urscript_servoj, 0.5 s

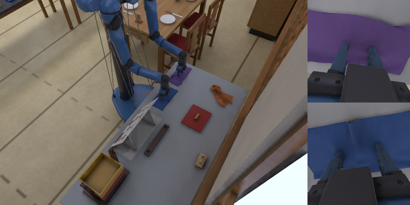R joints -12 5 83 0 -87 11, 457 -136 16, 0 0 -100, 1 -100 0, 70. L joints -8 2 88 0 -90 9, 441 165 25, 0 0 -100, 1 -100 0, 43. Torso joints 784. Base. Camera 1022 -1120 1531, -33 48 -82, 83 56 0
servoj([-0.2093, 0.0884, 1.4409, -0.0009, -1.5258, 0.1979]) # right
rq_move(64) # right
servoj([-0.1391, 0.0282, 1.5402, -0.0004, -1.5704, 0.1520]) # left
rq_move(139) # left
set_torso([0.784])
set_base([0.000, 0.000, 0.0000])

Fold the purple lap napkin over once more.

servoj([-0.2641, 0.1006, 1.4841, -0.0014, -1.5816, 0.2527]) # right
rq_move(97) # right
servoj([-0.0575, 0.0150, 1.5926, 0.0003, -1.6089, 0.0705]) # left
rq_move(147) # left
set_base([0.000, 0.000, -0.0001])
